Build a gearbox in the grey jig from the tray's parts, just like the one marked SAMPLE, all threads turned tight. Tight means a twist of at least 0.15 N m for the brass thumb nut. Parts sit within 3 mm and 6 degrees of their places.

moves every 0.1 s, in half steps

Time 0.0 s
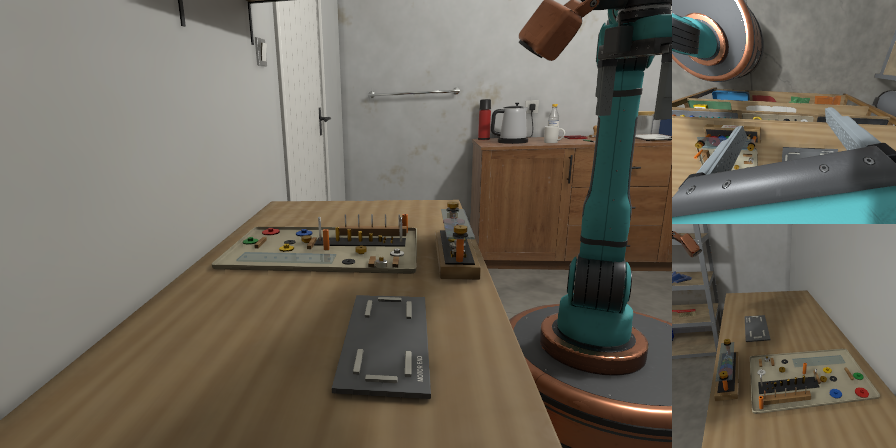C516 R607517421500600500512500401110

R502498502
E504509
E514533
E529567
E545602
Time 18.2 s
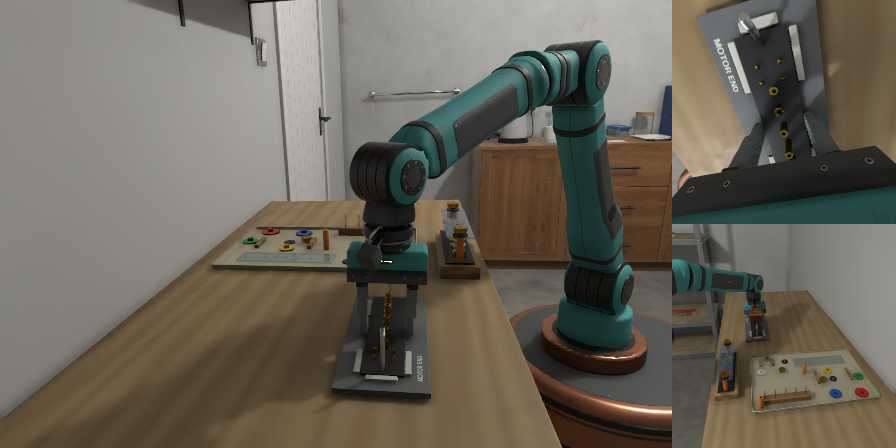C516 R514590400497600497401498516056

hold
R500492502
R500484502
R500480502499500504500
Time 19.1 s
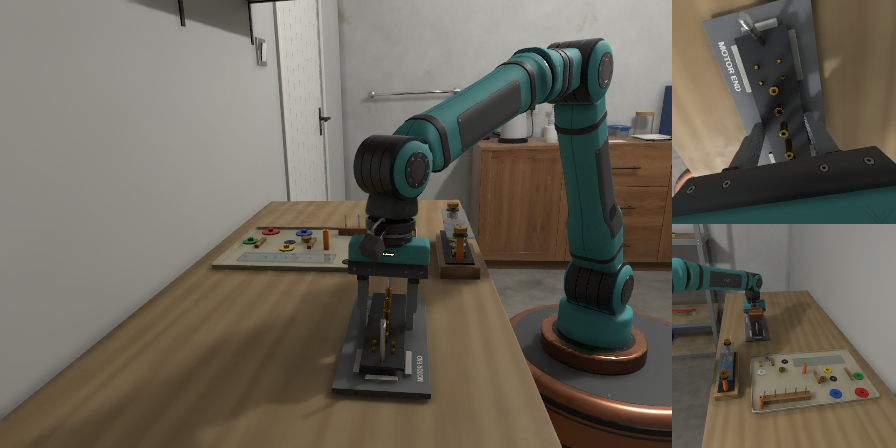C516 R514587400494600496401495516056

R500498502
R500502502
R500504502
R500506502
R502504502
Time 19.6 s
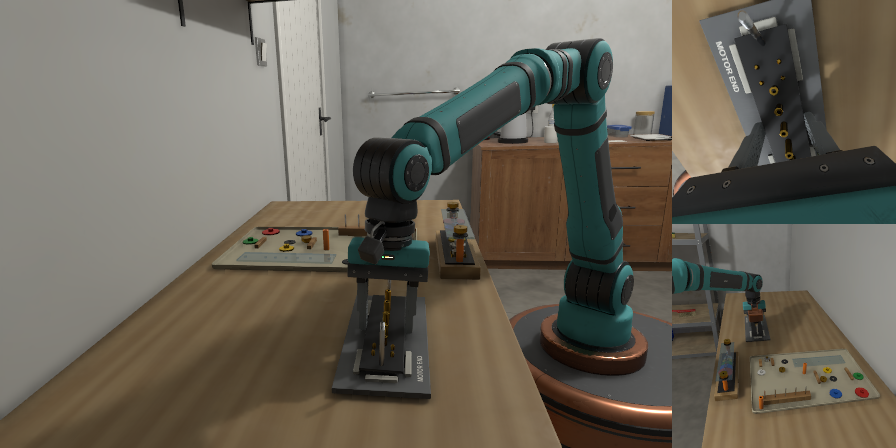C516 R514589400494600496401495516056

R504502501
hold
R504500499
hold
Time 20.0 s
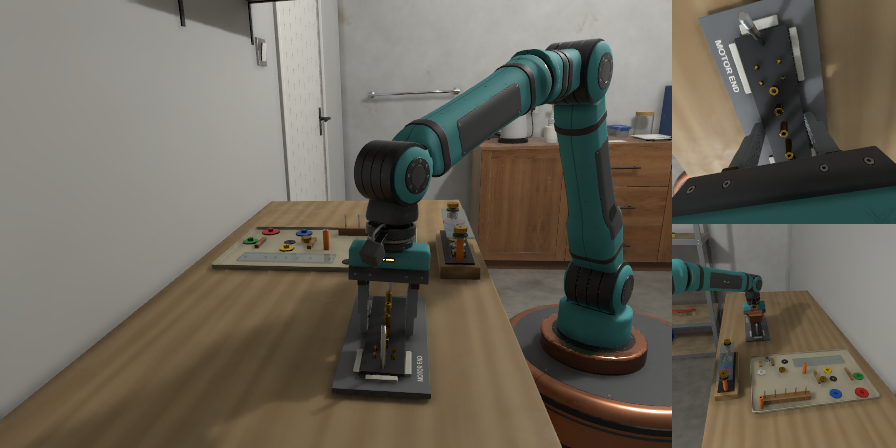C516 R514589400494600496401495516056

R502502502
R500502502498500498500
R501500504497500496500
R500500502499500496500
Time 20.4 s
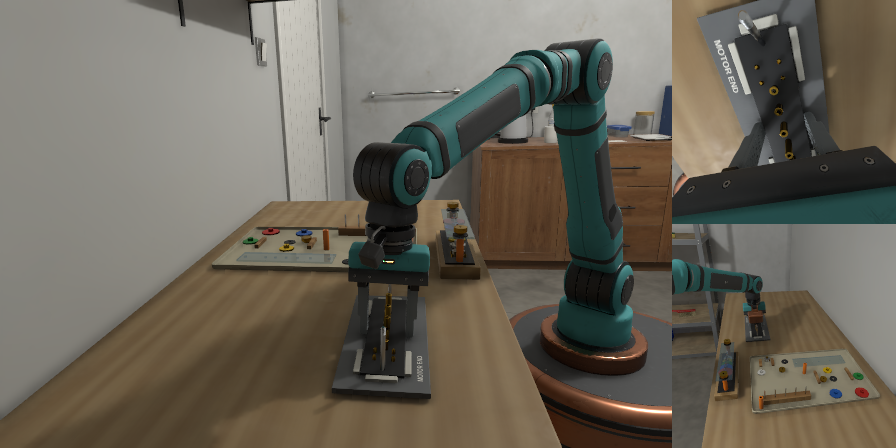C516 R514590400495600495401496516056

hold
hold
R500498502502500500511
hold
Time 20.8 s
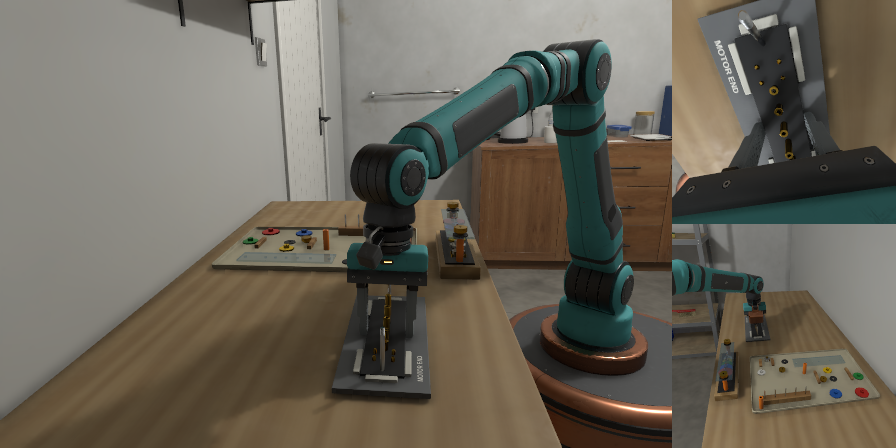C516 R514590400497600495401497516057

hold
hold
R502494502
R502478502
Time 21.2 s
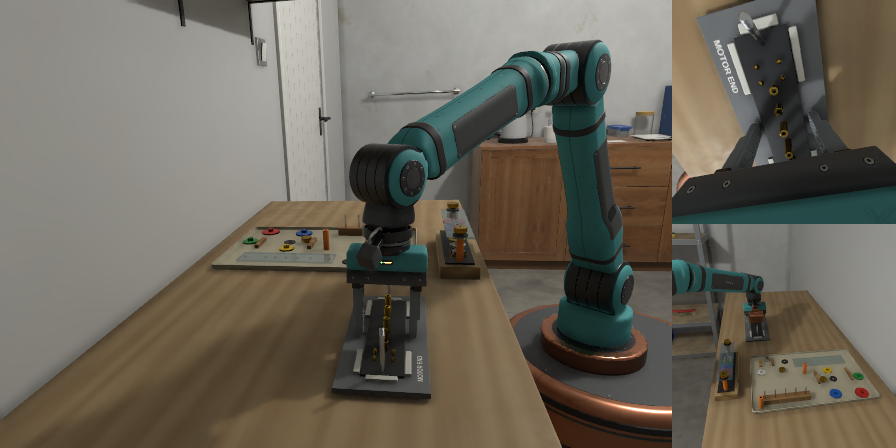C516 R514590400497600495401498516067

R502454502
R501418504
R500396512
R491408546500504500500
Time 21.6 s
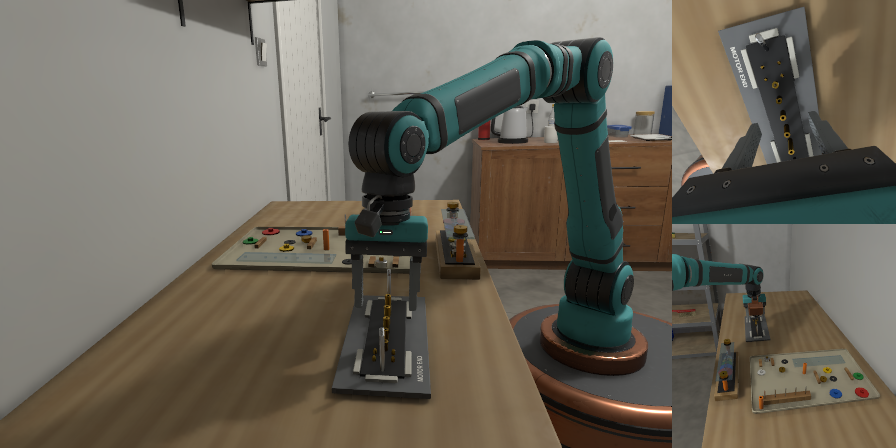C516 R514577401497600495401497516067

R483440584500508498500
R474472616500512498500
R472488629502514498500
R471494632502514500500
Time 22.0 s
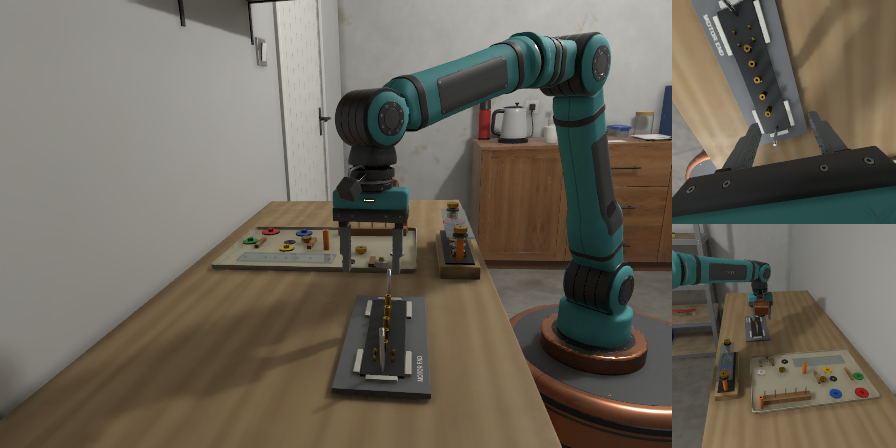C516 R510572419497600496403499522067

R472498633502514500500
R471498635502514500500
R471496634501514498500
R471496633504514499500
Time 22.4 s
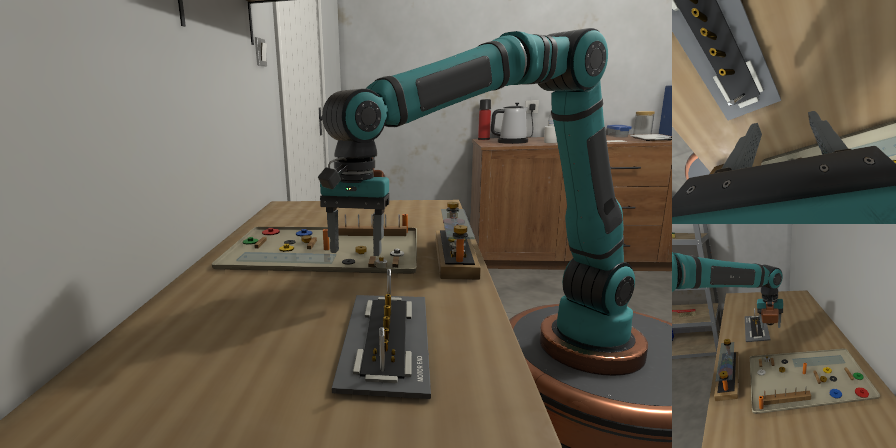C516 R505572439498600496404499529067

R471498632504514499500
R472498633504514499500
R471496635502514499500
R470496635502514499500
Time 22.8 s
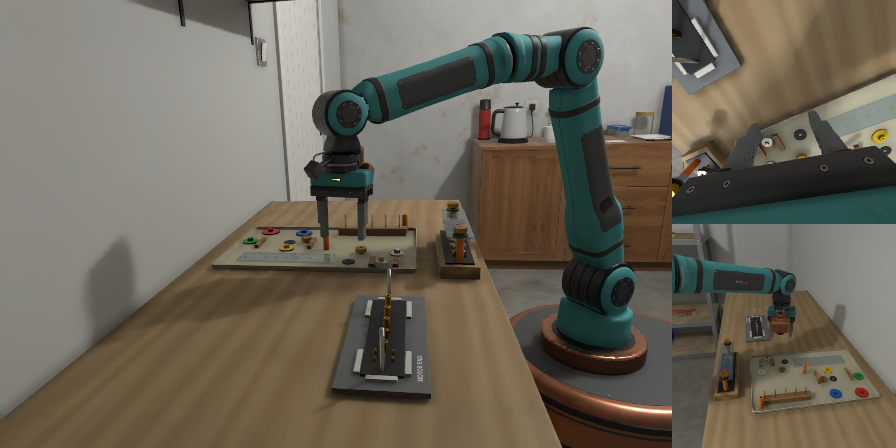C516 R499572464499600498408500538067

R472498634504514499500
R472498634504514498500
R472498633504514498500
R471496631502514499500
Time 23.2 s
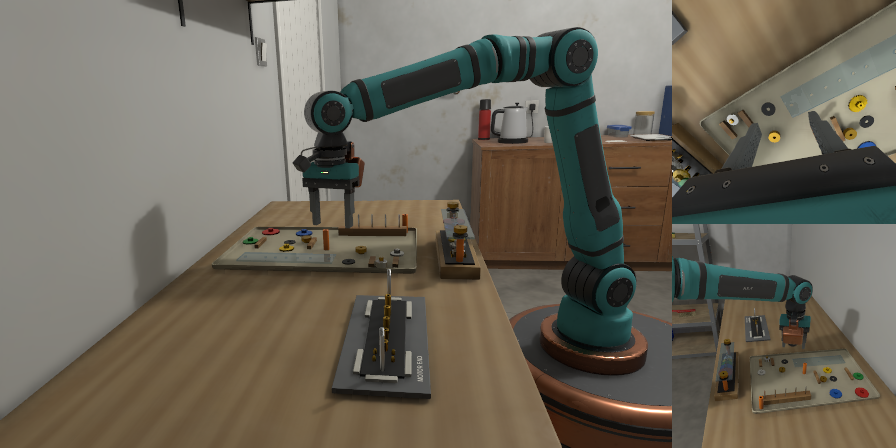C516 R494572487500600499411500546067

R472498623502512499500
R479506597503510501500
R485514565
R494514533503504501500
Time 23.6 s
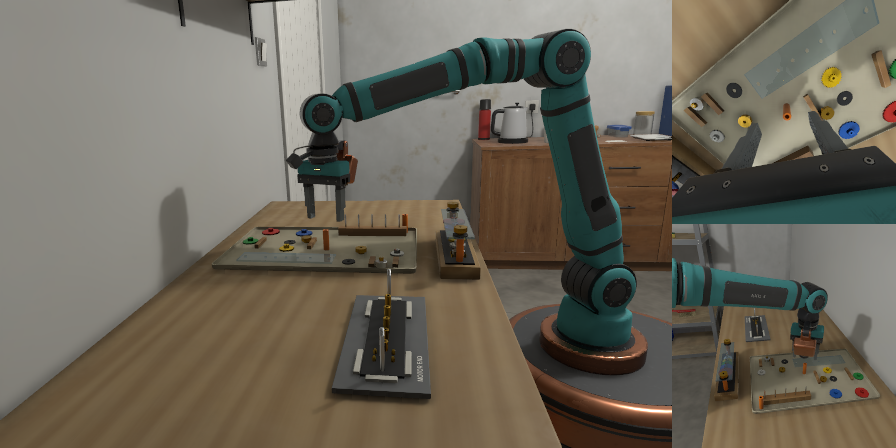C516 R490574503500600500414500550067

hold
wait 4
R502498499
hold
hold
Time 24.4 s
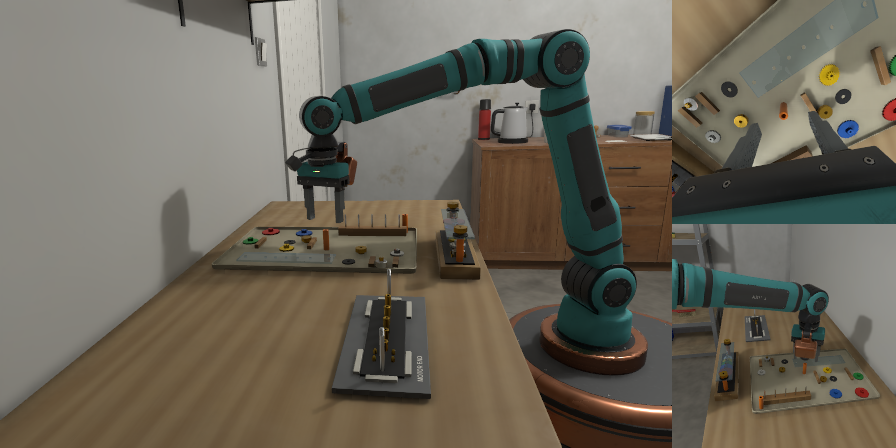C516 R490575504500600500414500551067

R502512499500500500460
R502526499500500500460
R502538499500500500464
R502540499
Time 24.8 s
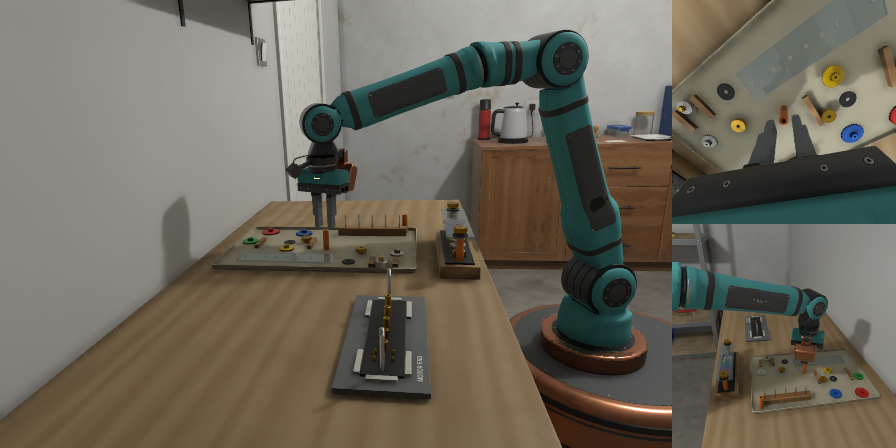C516 R490579503500600500414500551023

R503534501
R503528501
R501516502
hold
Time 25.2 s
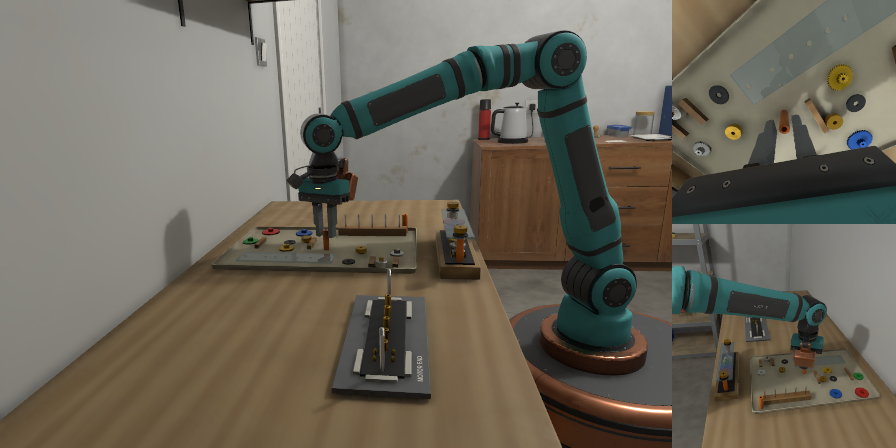C516 R490584503500600500414500551023

R500500500
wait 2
R503496501500500500477
R503494501
hold
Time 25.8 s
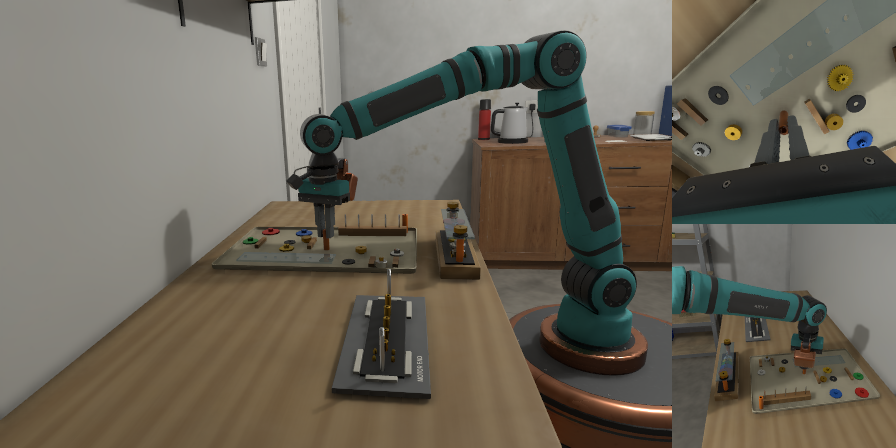C516 R490584503500600500414500551013

R503490501
R503478501
R502456499
R502422499
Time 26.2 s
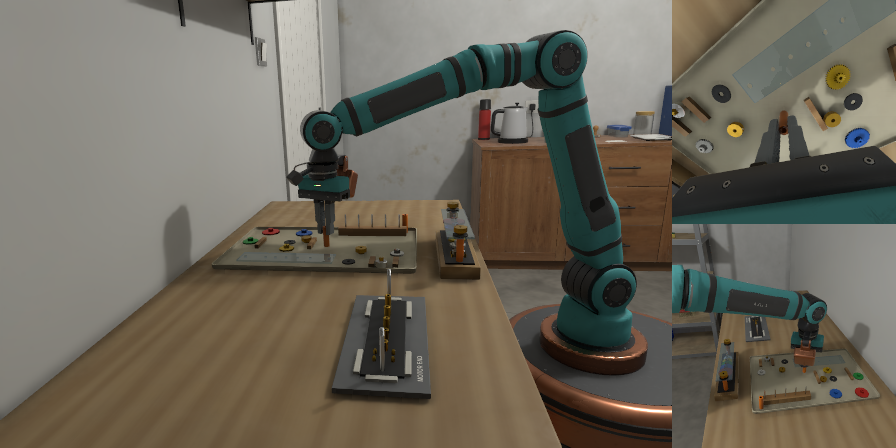C516 R490581503500600500414500551013

R501398495
R507398465
R514420429
R520454393
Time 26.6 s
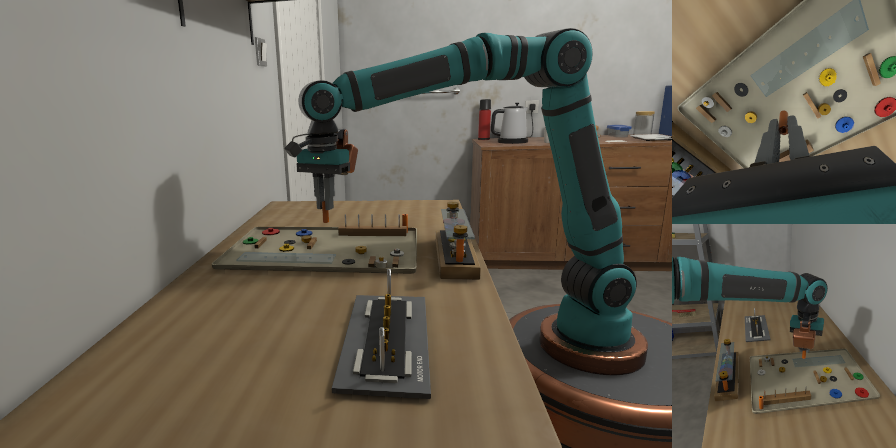C516 R491565499500600500414500551013

R522480373
R523494366
R523498366
R523498366
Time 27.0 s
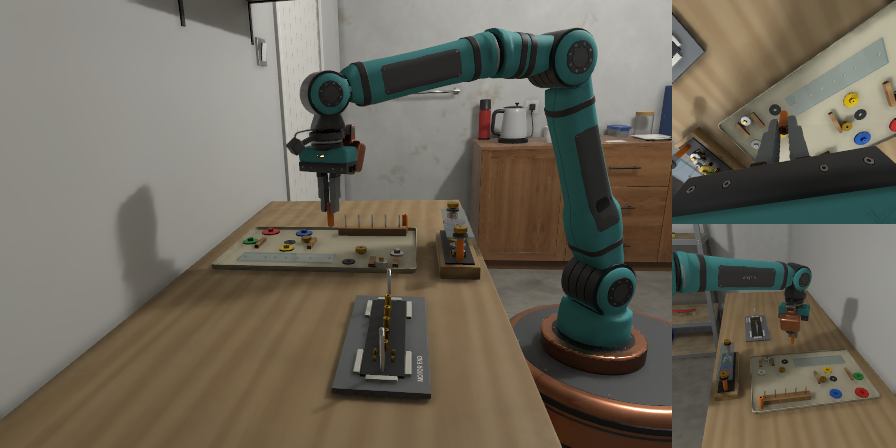C516 R494563479500600501414499551013

R523498366
R523498366
R525498366
R525498366
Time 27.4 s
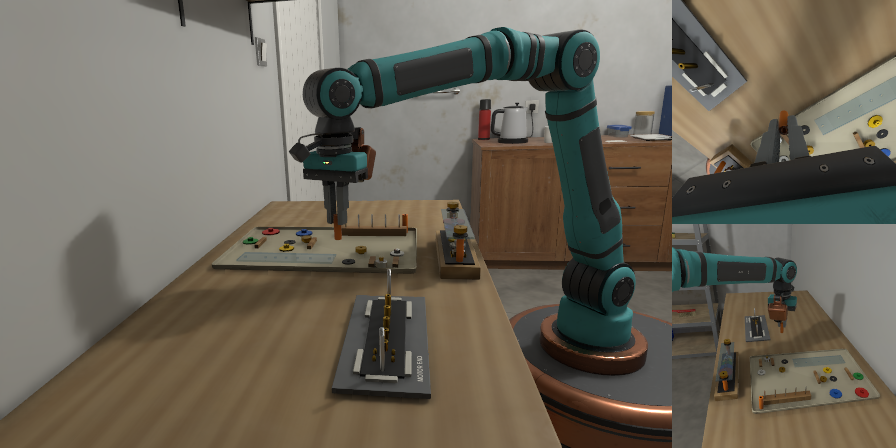C516 R498563454500600501414499551013

R523498366
R523498366
R524498367
R524498367
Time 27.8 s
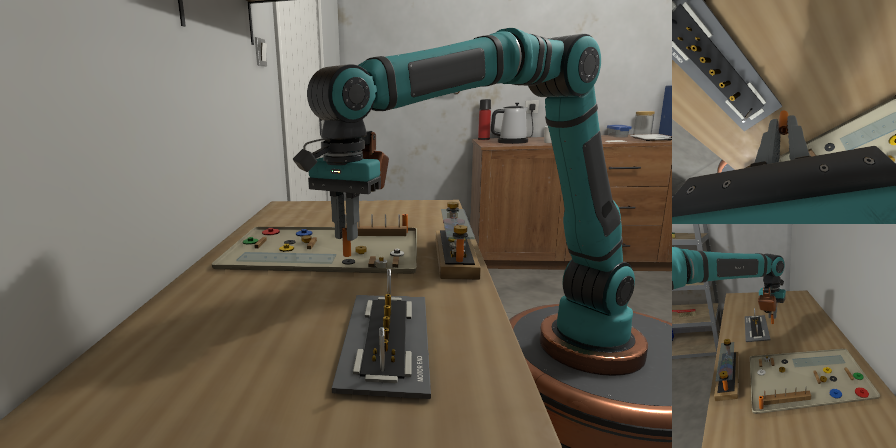C516 R502563430500600501414499551013

R524496367
R522496368
R524496367
R524498367
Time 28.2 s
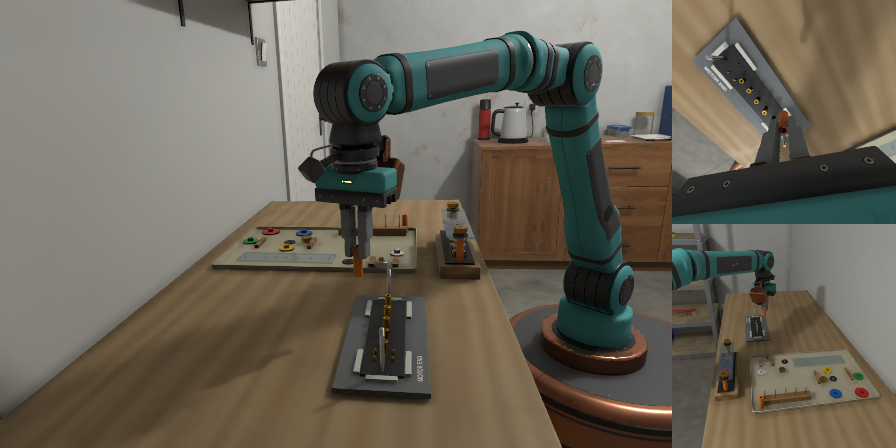C516 R505563407500600501414499551013

R524498367
R523498370
R521500378497502499500
R517506404
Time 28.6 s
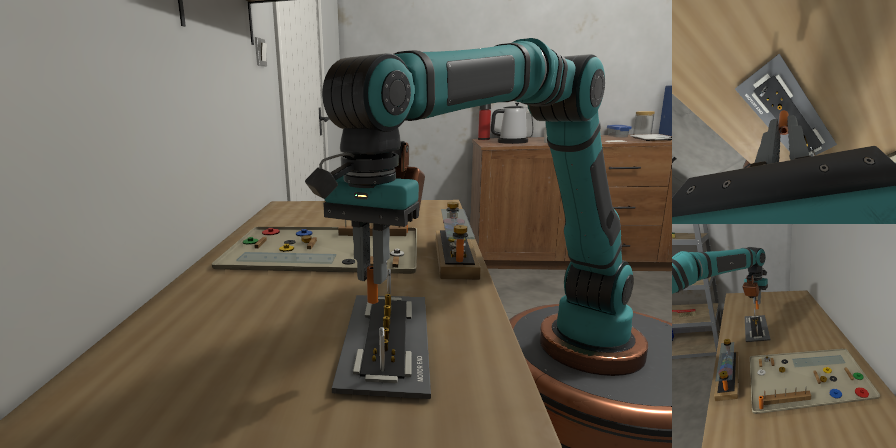C516 R509563385500600501414500551013

R512512435
R506512468
hold
hold
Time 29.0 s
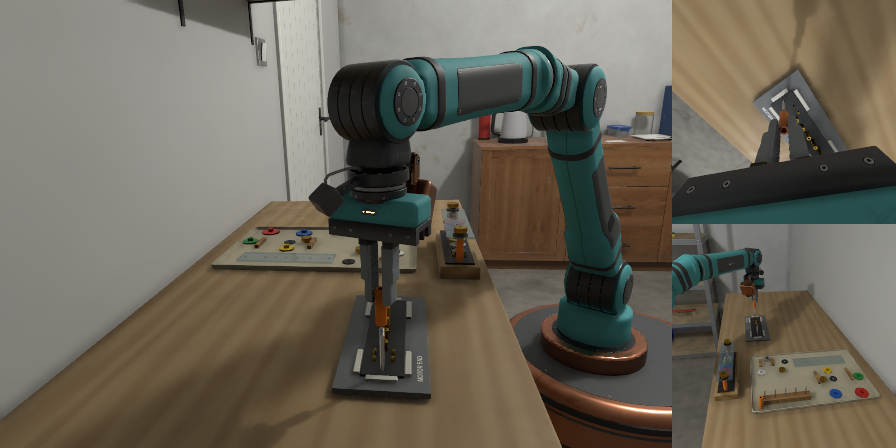C516 R510566376500600500414500552013

hold
hold
hold
R502496503
hold
R502494503
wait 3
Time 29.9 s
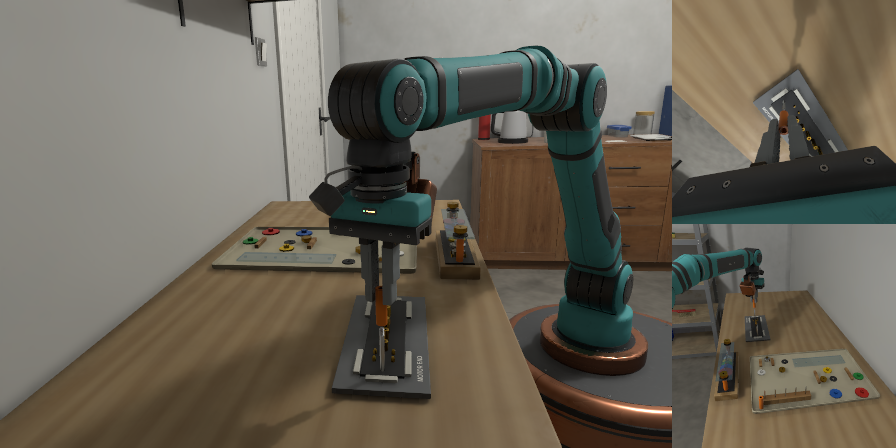C516 R510565376500600500414500552013

R502498503
R501502502
R501506502
R501508502
R503510501
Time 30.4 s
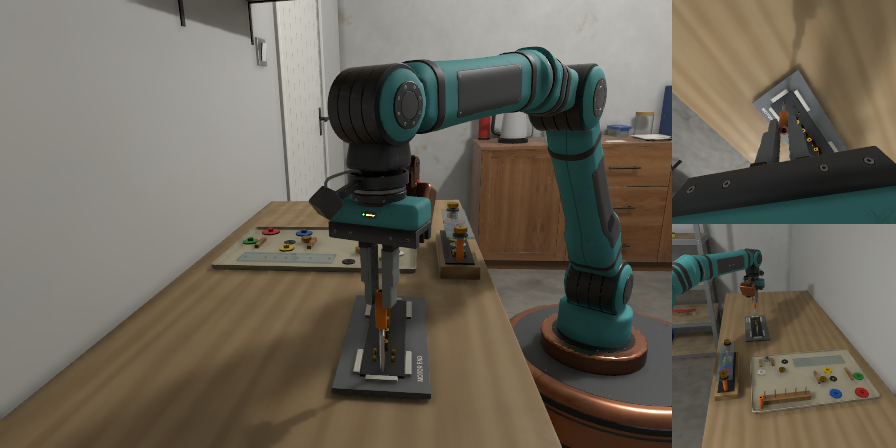C516 R510567376500600500414500552013

R504510502
R504510502
R502510503
R501510502
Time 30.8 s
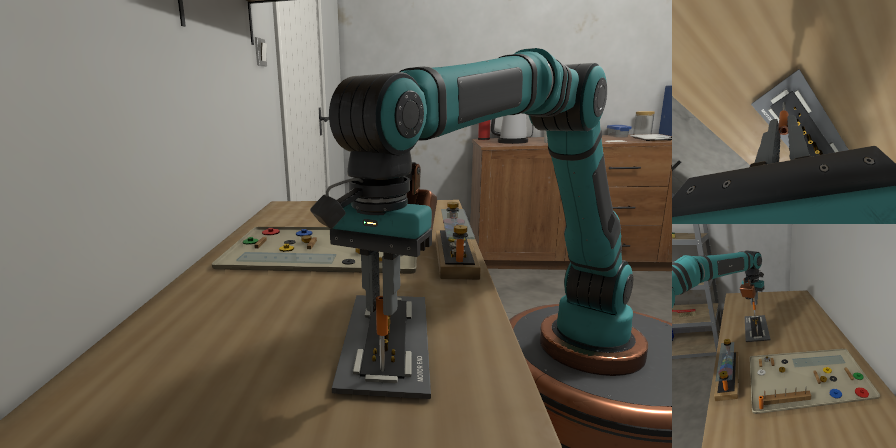C516 R510569376500600500414500552013

R501510502
R501510502
R501510502
R501510502
